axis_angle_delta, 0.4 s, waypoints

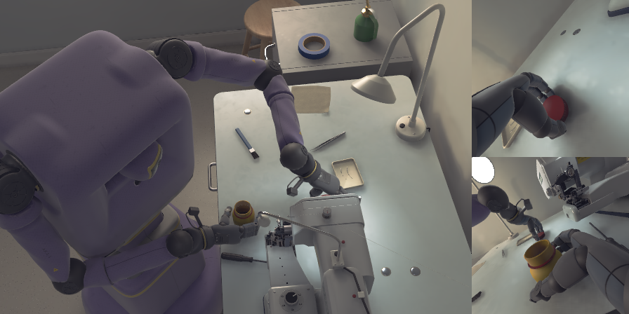R 390 163 792, -24 89 -39, 96 26 0, 75, tips 17 -5 106, 26 85 107, 7 85 107. L 536 352 778, -2 0 -100, -87 -50 1, 48, tips 17 -8 106, 26 -72 107, 7 -72 107. Camera 970 -366 2111, -44 41 -80, 74 66 -8

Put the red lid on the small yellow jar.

right gripper: 7.5; thumb: 0.0 0.0 0.0; index: 0.0 0.0 0.0; middle: 0.0 0.0 0.0
left position: 0.0 0.0 0.0; gripper: 3.0; thumb: 0.2 -2.9 -0.6; index: 0.0 2.1 -0.5; middle: 0.0 1.2 -0.2
